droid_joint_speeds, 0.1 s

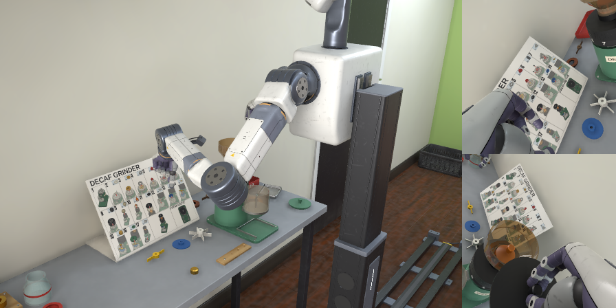R joints 19 31 -22 135 42 -94 9, 419 -128 391, 0 0 -100, 76 65 0, 9, tips 15 34 124, 25 56 126, 6 59 125, -10 42 56, -22 42 51. L joints -8 52 -1 117 62 -62 -15, 442 319 293, 0 -1 -100, -82 57 -1, 17, tips 15 -25 125, 15 -69 126, 7 -44 74, -10 -40 66, -22 -39 59. Torso joints 921. Base. Camera -642 1353 961, 58 -73 -36, -77 -63 3

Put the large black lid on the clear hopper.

[0.45, -0.57, -0.57, -0.51, -0.45, -0.04, 0.18, 1.00, 0.000, 0.000, 0.000, 0.000, 0.000, 0.000, 0.000, 0.000, 0.000, 0.000, 0.000, 0.000, 0.000, 0.000, 0.000, 0.00, 0.00, 0.00, 0.00, 0.00, 0.00, 0.00, 0.82, 0.000, 0.000, 0.000, 0.000, 0.000, 0.000, 0.000, 0.000, 0.000, 0.000, 0.000, 0.000, 0.000, 0.000, 0.000, 0.000, 0.000, 0.000, 0.00]
